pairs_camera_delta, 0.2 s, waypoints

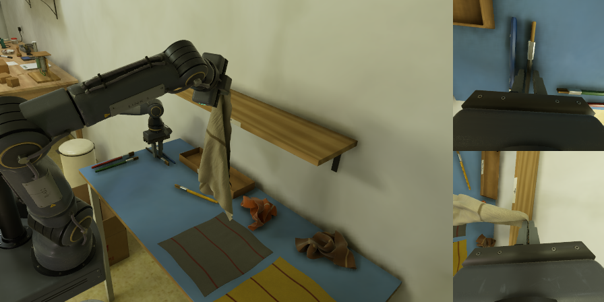R -6 -156 844, 33 4 94, 24 -97 -4, 2. L -317 13 1532, -5 88 48, -75 28 -60, 19. Base. Camera 784, 6 -88 -48

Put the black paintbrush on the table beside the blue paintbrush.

R: position x=+0 y=+0 z=+0 rotation rx=+0.1 ry=+0.0 rz=+0.0 grip=-2 | L: position x=+1 y=-13 z=-8 rotation rx=-0.1 ry=+0.0 rz=-0.1
